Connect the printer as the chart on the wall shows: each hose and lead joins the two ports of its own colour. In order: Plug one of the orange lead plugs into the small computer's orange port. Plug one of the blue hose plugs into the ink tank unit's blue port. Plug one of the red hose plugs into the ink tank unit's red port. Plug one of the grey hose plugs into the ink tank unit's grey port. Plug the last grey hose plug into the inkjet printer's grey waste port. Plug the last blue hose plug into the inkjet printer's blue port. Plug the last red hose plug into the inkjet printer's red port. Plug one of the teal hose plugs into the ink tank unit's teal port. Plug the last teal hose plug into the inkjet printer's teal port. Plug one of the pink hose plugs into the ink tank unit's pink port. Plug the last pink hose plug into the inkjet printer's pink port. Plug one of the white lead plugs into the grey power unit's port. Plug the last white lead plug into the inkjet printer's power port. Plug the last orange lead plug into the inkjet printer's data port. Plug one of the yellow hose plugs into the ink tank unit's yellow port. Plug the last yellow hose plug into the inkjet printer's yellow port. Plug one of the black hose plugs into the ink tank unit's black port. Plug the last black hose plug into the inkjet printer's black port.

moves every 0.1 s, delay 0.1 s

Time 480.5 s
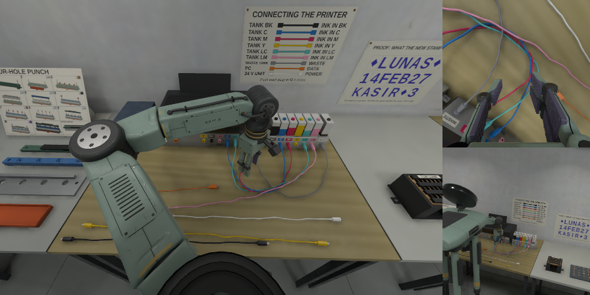C545 R523621348501600501433502426050e442567315 E500545

R439501475499475501500e457499445
R438501475499475501500e460501440
R437500475499476500500e465503435
R438500475499477500500e471502432
R439501475499478501500
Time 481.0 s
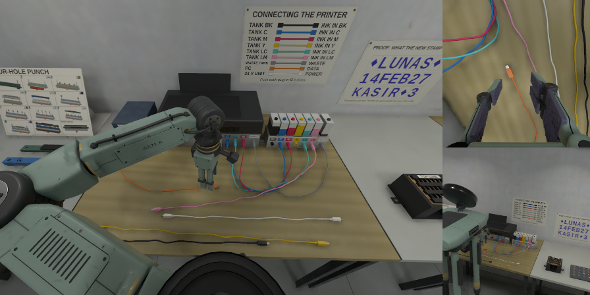C545 R489621335501600501473501404050e419567283 E500545

R439501475499481501500
R438502476499482500500
R442504477499484500500
R453511481499489501500e499507452
R469517487500493501500
